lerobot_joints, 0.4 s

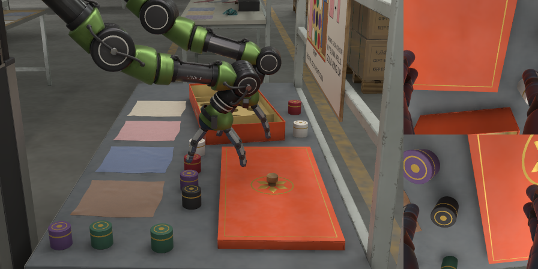R joints -23 34 45 17 -116 26, 537 0 914, 0 0 -100, 100 -2 0, 126, tips 0 -74 146, 12 73 147, -12 73 147. L joints 0 40 34 1 -114 1, 600 222 913, 0 0 -100, -100 -2 0, 126, tips 0 75 146, 12 -73 147, -12 -73 147. Torso joints 790. Base. Camera 673 -1359 1480, -12 93 -34, 99 12 -2
{"right_j1.pos": -22.7, "right_j2.pos": 33.9, "right_j3.pos": 45.1, "right_j4.pos": 16.5, "right_j5.pos": -115.5, "right_j6.pos": 25.9, "right_grip.pos": 100, "right_thumb_x.pos": 0.0, "right_thumb_y.pos": -74.3, "right_thumb_z.pos": 145.7, "right_index_x.pos": 11.5, "right_index_y.pos": 73.1, "right_index_z.pos": 146.8, "right_middle_x.pos": -11.5, "right_middle_y.pos": 73.1, "right_middle_z.pos": 146.8, "left_j1.pos": 0.2, "left_j2.pos": 39.9, "left_j3.pos": 34.1, "left_j4.pos": 0.6, "left_j5.pos": -113.9, "left_j6.pos": 0.9, "left_grip.pos": 100, "left_thumb_x.pos": 0.0, "left_thumb_y.pos": 74.6, "left_thumb_z.pos": 145.5, "left_index_x.pos": 11.5, "left_index_y.pos": -73.5, "left_index_z.pos": 146.6, "left_middle_x.pos": -11.5, "left_middle_y.pos": -73.5, "left_middle_z.pos": 146.6, "t1.pos": 790.3, "forward.pos": 0.0, "left.pos": 0.0, "turn_left.pos": 0.0}

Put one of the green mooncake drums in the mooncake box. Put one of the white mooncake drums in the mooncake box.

{"right_j1.pos": -19.1, "right_j2.pos": 33.7, "right_j3.pos": 45.1, "right_j4.pos": 22.0, "right_j5.pos": -112.5, "right_j6.pos": 35.0, "right_grip.pos": 90, "right_thumb_x.pos": 0.0, "right_thumb_y.pos": -67.0, "right_thumb_z.pos": 148.2, "right_index_x.pos": 11.5, "right_index_y.pos": 66.2, "right_index_z.pos": 148.2, "right_middle_x.pos": -11.5, "right_middle_y.pos": 66.2, "right_middle_z.pos": 148.2, "left_j1.pos": 2.6, "left_j2.pos": 40.1, "left_j3.pos": 33.6, "left_j4.pos": 7.8, "left_j5.pos": -113.0, "left_j6.pos": 11.5, "left_grip.pos": 90, "left_thumb_x.pos": 0.0, "left_thumb_y.pos": 66.8, "left_thumb_z.pos": 148.0, "left_index_x.pos": 11.5, "left_index_y.pos": -67.3, "left_index_z.pos": 148.5, "left_middle_x.pos": -11.5, "left_middle_y.pos": -67.3, "left_middle_z.pos": 148.5, "t1.pos": 790.3, "forward.pos": 0.0, "left.pos": 0.0, "turn_left.pos": 0.0}
